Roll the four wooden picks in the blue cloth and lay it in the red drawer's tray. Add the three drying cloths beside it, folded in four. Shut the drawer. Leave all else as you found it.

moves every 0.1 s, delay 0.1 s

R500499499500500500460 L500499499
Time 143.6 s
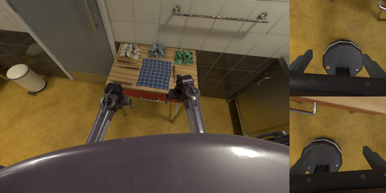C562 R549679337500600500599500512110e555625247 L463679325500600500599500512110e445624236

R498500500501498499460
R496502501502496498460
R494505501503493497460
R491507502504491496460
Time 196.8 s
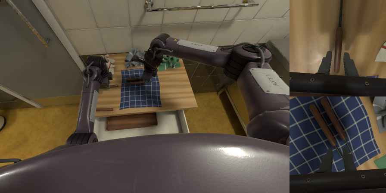C562 R503653366484596522536485592022e578569314 L442662356499600509488491599025e444618261

R521496502499517502500 L501502499
R521495503499517503500 L500501499
R521496502499516503500 L499501499
R521496502499516502500e509497497 L500501499
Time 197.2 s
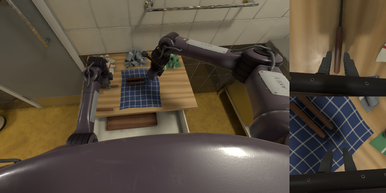C562 R512652367486596524560489579022e585570311 L442663356499600509488491599025e444618261

R521496502498517502500 L500502498
R520495502499517502500 L500502498
R520496502499517502500 L500502499
R521496502499517502500 L500501499
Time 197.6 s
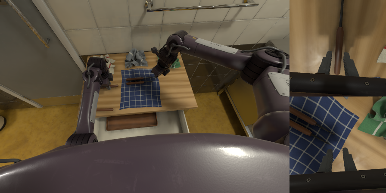C562 R522650369489596526579492561022e589569309 L442664356499600509488491599025e444619261

R521496502499517502500 L500501499
R520495502499517502500 L500501499
R521495502499517502500 L499501499
R521496502499517502500 L499501499
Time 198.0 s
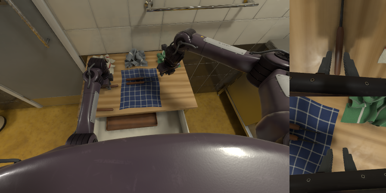C562 R531649370493596526592496538022e594569307 L442665356499600509488491599025e444619261

R519496502499516502500 L500501499
R516496501499513502500 L500501499
R513497501499510502500 L500501499
R509498500500508501500
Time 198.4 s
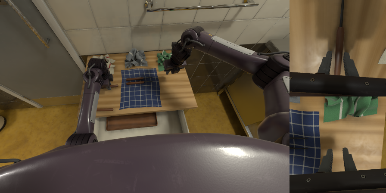C562 R539647372496596526599500517022e597569305 L442665356499600509488491599025e443619260

R504498500500504500500
hold
L499500499
hold
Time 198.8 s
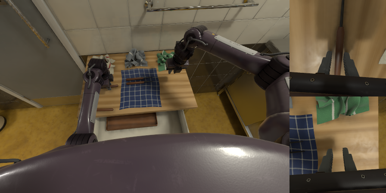C562 R541647372497597526599500511022e597569305 L442666356499600509488491599025e443619260

L499499499500499501500
hold
R499499498 L500499499500500500500
R498499498
